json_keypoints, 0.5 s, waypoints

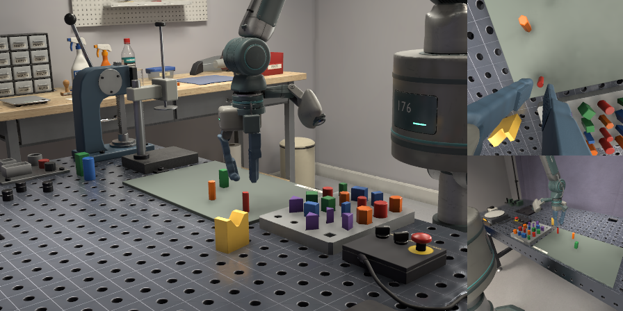R 607 10 87, 0 0 -100, -96 29 0, 23. Base. Camera 1148 1090 425, -41 -88 -24, -90 43 -4
{"arm": {"points": [607.0, 9.8, 207.1, 627.9, 3.8, 87.2, 586.6, 16.3, 87.1]}, "base": [0.0, 0.0, 0.000]}

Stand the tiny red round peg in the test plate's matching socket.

{"arm": {"points": [610.2, 9.1, 163.0, 630.6, 3.0, 42.9, 589.3, 15.6, 43.0]}, "base": [-0.1, 0.0, 0.000]}
